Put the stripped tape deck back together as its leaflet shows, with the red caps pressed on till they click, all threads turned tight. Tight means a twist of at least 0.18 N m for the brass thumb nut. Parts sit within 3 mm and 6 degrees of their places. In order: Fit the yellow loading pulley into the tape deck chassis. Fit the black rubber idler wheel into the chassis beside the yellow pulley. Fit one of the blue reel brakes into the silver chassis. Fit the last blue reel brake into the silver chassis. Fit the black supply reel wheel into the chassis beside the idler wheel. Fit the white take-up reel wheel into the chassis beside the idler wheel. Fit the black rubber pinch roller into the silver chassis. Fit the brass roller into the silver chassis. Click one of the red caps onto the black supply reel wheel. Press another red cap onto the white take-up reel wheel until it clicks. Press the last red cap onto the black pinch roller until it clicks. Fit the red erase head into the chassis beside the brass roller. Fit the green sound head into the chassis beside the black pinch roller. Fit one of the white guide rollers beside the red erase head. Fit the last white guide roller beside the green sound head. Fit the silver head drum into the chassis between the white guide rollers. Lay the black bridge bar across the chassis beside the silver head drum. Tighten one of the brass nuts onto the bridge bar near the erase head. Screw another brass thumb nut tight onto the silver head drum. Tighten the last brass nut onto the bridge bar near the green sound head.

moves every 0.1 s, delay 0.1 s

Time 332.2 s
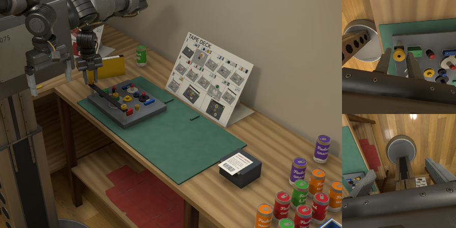C535 R409707580500600500428500430110e374623529 L408809754500600500593500538034e461710755

L499499500500431500500
L500500500500431500500
L500500500500432500500
L501500500500432500500
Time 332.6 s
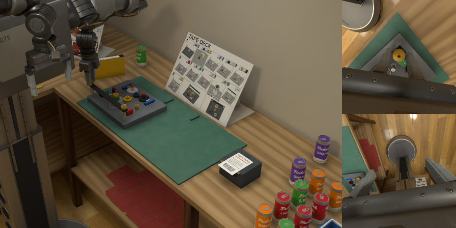C535 R409707580500600500428500430110e374624529 L407809754500600500517500599034e460709756

L500499500500431500500
L500500500500435500500e500502499
L500500500500456500500
L500500499500480500500
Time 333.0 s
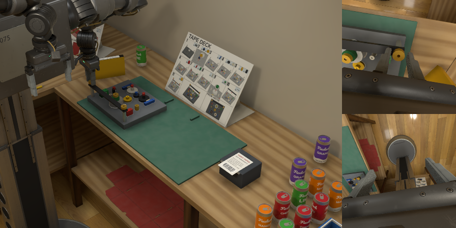C535 R409707580500600500428500430110e374623529 L408809755500600500434500576034e460708756

hold
hold
hold
L500500500500502500466
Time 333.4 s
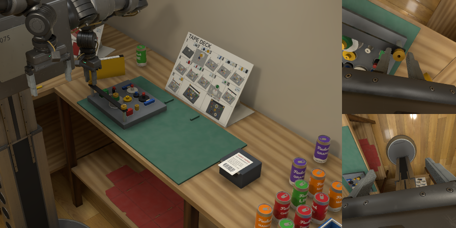C535 R409707580500600500428500430110e374623529 L408809754500600500422500563034e460709756

L500500501500503500500
L500500501500509500500
L500500500500517500500
L499500500500536500500
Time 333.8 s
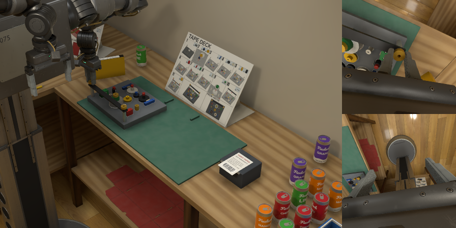C535 R409707580500600500428500430110e374623529 L408809754500600500427500568024e460709756

L500500500500554500500
L500500500500565500500
L500500500500568500500
L499500500500569500500
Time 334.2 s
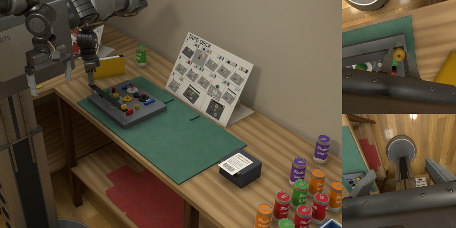C535 R409707580500600500428500430110e374624529 L408809754500600500476500597023e460709756

L499500500500569500500
L499500500500568500500
L499500500500568500500
L499500500500568500500e502504498
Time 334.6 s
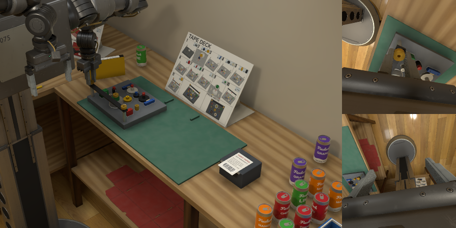C535 R409707580500600500428500430110e374623529 L408809754500600500569500572023e460710756

L500500500500569500500
L500500500500570501500
L500500500500569500500
L500500500500568500500
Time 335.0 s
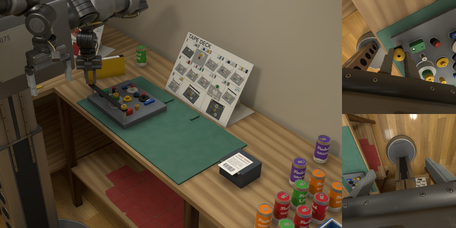C535 R409707580500600500428500430110e374623529 L408809754500600500600500502023e461711755

L500500501500568500500
L500500501500569500500
L500500500500568500500e502503498
L500500500500569500500
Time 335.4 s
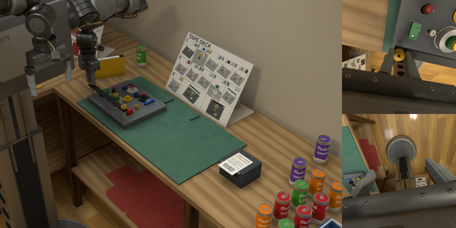C535 R409707580500600500428500430110e374623529 L408809754500600500556500417023e461711755

L500500500500568500500
L500500500500568500500
L500500500500569500500
L500500500500569500500e502505497
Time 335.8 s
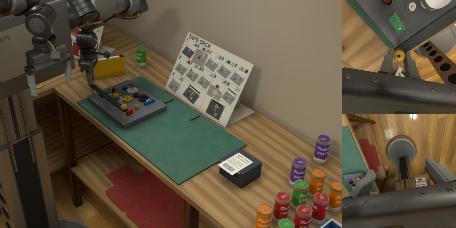C535 R409707580500600500428500430110e374623529 L408809754500600500471500404023e461712754

L500500500500569500500
L500500500500569500500
L500500500500564500500
L500500500500544500500
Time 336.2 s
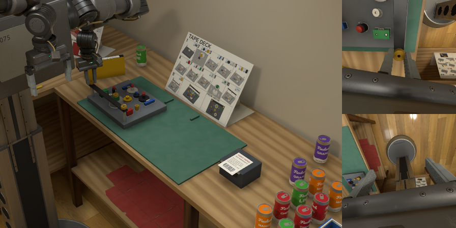C535 R409707580500600500428500430110e374623529 L408809754500600500412500453023e462713753

hold
hold
hold
hold
L500500500500495500511
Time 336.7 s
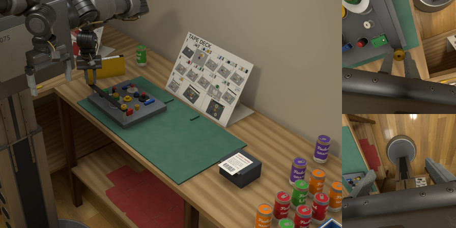C535 R409707580500600500428500430110e374623529 L408809754500600500401500490023e462713753

L500500500500486500500
L500500500500465500500
L500500500500446500500
L500500500500435500500
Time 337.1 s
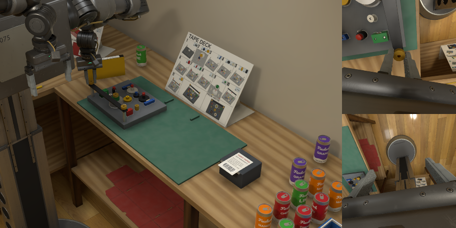C535 R409707580500600500428500430110e374623529 L408809754500600500404500471023e462713753

L500500500500432500500
L500500500500432500500e500500500
L499500500501431500500
L499500500501431500500
